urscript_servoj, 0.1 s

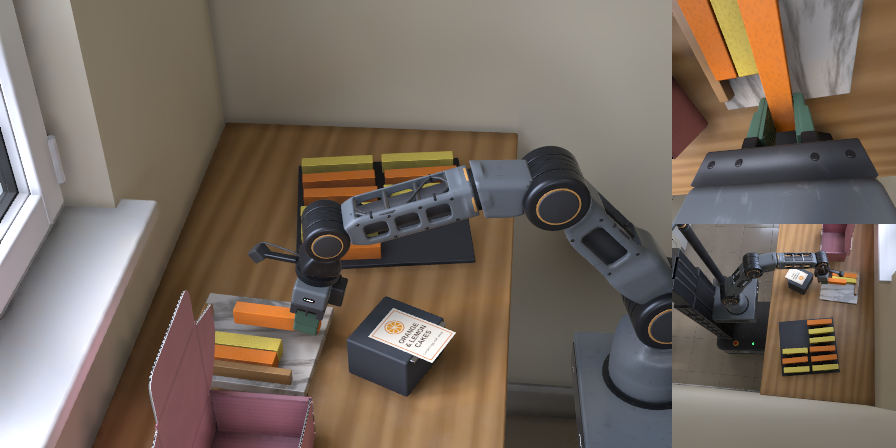R joints -9 31 72 -4 65 17, 622 78 78, 21 -3 -98, -12 -99 0, 24. Torso joints 333. Camera 388 1377 1292, 11 -78 -61, -99 -9 -6
servoj([-0.1586, 0.5481, 1.2600, -0.0682, 1.1318, 0.3051])
rq_move(190)
set_torso([0.333])

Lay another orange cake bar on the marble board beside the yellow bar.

servoj([-0.1582, 0.5756, 1.2494, -0.0707, 1.1156, 0.3153])
rq_move(192)
